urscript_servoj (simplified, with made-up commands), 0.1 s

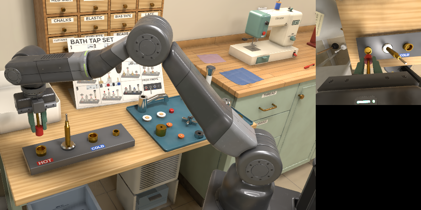R joints -10 54 49 0 77 52, 721 56 143, -1 0 -100, -66 -75 1, 22. Torso joints 426. Camera 158 769 760, 22 -83 -51, -95 -30 9
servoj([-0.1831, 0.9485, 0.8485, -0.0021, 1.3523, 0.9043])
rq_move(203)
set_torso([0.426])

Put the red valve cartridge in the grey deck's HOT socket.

servoj([-0.1859, 0.9843, 0.8824, -0.0011, 1.2770, 0.9070])
rq_move(255)
